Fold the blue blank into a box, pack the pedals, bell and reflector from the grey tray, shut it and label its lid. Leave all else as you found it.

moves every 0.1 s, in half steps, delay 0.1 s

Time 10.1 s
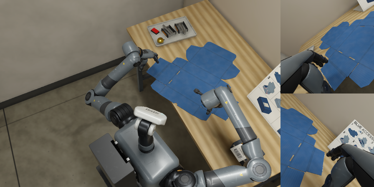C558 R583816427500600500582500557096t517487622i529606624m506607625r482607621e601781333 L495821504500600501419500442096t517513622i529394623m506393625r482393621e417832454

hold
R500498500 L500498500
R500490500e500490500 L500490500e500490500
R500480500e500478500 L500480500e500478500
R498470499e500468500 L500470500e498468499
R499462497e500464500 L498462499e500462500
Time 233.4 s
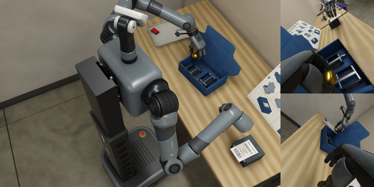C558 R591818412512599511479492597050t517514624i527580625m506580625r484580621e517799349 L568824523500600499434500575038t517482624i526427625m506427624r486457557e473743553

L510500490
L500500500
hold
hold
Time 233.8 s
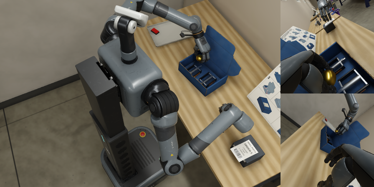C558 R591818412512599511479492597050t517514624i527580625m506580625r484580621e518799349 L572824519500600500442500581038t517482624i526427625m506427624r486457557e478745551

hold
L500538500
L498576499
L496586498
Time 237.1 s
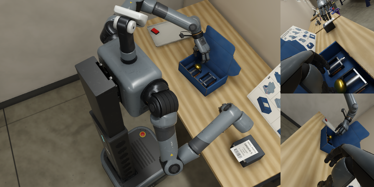C558 R591818412512599511479491597050t517514624i527580625m506580625r484580621e518799349 L571825519500600500441500581049t517486624i526421625m506421625r487460567e478745551

hold
L471498528500486500500t500499500i500501500
L443496555499470502500t500494500i500503500m500502500r500500499
L429496568499462502500t500498500i500502500r500499500
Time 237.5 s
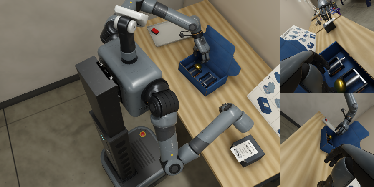C558 R591818412512599511479491597050t517514624i527580625m506580625r484580621e518799349 L570825521500600500438500579049t517486624i526421625m506421625r487460567e476744552

L430498567500462500500t500497500e416464516
L437498566500464500500t500494499i500504500m500504499r500500499e425464509
L444496565499464502500t499500500i500501500m500501500r500501500e436468504
L451498565501464503500t500501500e441474500
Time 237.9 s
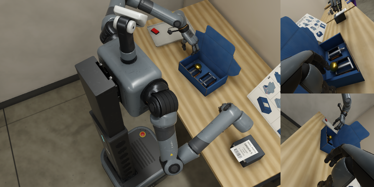C558 R591817412512599511479492597050t517514624i527580625m506580625r484580621e518799349 L555824536500600500419501559042t517482624i526423625m506424624r487459566e458738556

L456500565501464503500r500500501e449480497
L465498565500464500500e459480496
L471500566500464500500
L479500564502464501500
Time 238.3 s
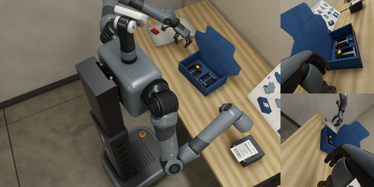C558 R591818412512599511479492597050t517514624i527580625m506580625r484580621e518799349 L546823550500600500406500535042t517482624i526424625m506424624r487460567e447732556

L484500564502464501500
L482502563500464500500
L479504564500464500500
L473506567500464500500
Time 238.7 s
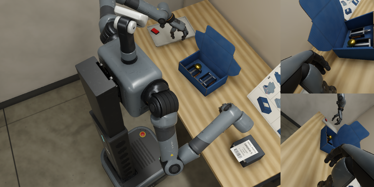C558 R591818412512599511479492597050t517514624i527580625m506580625r484580621e518800349 L541823564500600500400500508042t517483624i526424625m506424624r487460567e442731555

L466508568500462500500
L457510568502462501500
L450512568502464501500
L441516568500464500500
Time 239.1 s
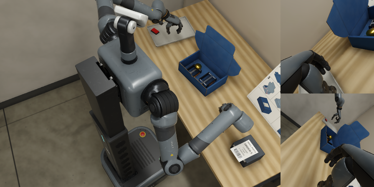C558 R591818412512599511479492597050t517514624i527580625m506580625r484580621e518800349 L534825578500600500402500481042t517483624i526424625m506424624r487460567e437731554

L435518570500462500500
L432518570500462500500
L430518571500464500500
L428518570500464500500
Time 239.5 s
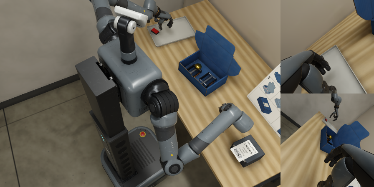C558 R591818412512599511479492597050t517514624i527580625m506580625r484580621e518800349 L521828593500600500411500455042t517483624i526424625m506424624r487460567e430732552

L433518566500466500500
L459512542500478500500
L487504516
hold
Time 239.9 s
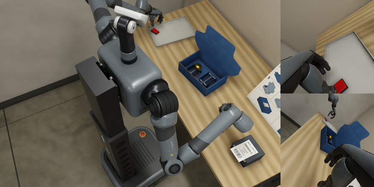C558 R591818412512599511479492597050t517514624i527580625m506580625r484580621e518800349 L508832606500600499423500436042t517483624i526424625m506424624r487460567e427734551

hold
hold
hold
L496536500500496500500
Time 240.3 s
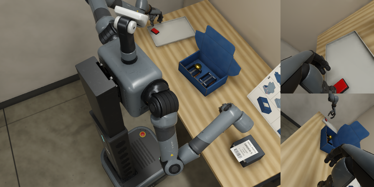C558 R591818412512599511479492597050t517514624i527580625m506580625r484580621e518800349 L508832606500600500423500436042t517483624i526424625m506424624r487460567e427734551

L493570501500494500500
L493572501500494500500
L496556503
L497546501
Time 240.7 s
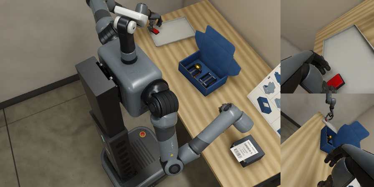C558 R591818412512599511479492597050t517514624i527580625m506580625r484580621e518800349 L507843606500600500425499434042t517483624i526424625m506424624r487460567e428742552

L498538499
L500522500
hold
hold
